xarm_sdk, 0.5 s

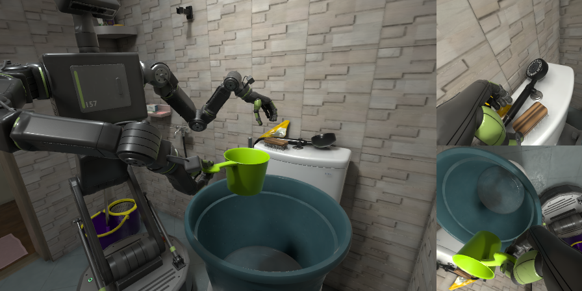R 513 105 905, -27 96 -10, -4 -11 -99, 3, tips 15 35 125, 21 54 126, 5 54 125, -13 48 122, -28 50 109. L 337 565 918, 32 2 -95, -26 -96 -10, 56, tips 15 -11 124, 21 -82 126, 4 -82 125, -12 -82 122, -27 -84 109. Camera 939 -212 1153, -73 60 -33, 65 76 -5
right.set_servo_cartesian([512.7, 104.7, 904.7, -95.5, 3.6, 15.5])
right.set_gripper_position(30)
right.move_thumb(14.9, 35.5, 124.5)
right.move_index(21.0, 53.8, 126.2)
right.move_middle(4.6, 53.9, 125.0)
right.move_ring(-12.7, 47.8, 122.2)
right.move_little(-27.6, 49.6, 109.4)
left.set_servo_cartesian([336.6, 564.6, 918.0, -173.7, -17.8, -16.9])
left.set_gripper_position(493)
left.move_thumb(14.5, -11.1, 124.3)
left.move_index(21.0, -81.6, 125.6)
left.move_middle(3.9, -82.0, 125.2)
left.move_ring(-12.1, -82.1, 121.7)
left.move_little(-27.5, -84.2, 109.2)

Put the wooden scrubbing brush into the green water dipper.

right.set_servo_cartesian([512.9, 104.1, 905.2, -95.3, 3.6, 15.5])
right.set_gripper_position(0)
right.move_thumb(18.9, 68.5, 109.5)
right.move_index(19.0, 27.8, 113.2)
right.move_middle(4.6, 48.9, 123.0)
right.move_ring(-11.8, 46.1, 121.5)
right.move_little(-27.5, 49.6, 109.4)
left.set_servo_cartesian([321.6, 595.5, 905.7, -176.4, -20.8, 1.5])
left.move_thumb(14.9, -10.3, 124.4)
left.move_index(21.0, -81.7, 125.6)
left.move_ring(-12.1, -82.3, 121.7)
left.move_little(-27.5, -84.3, 109.2)
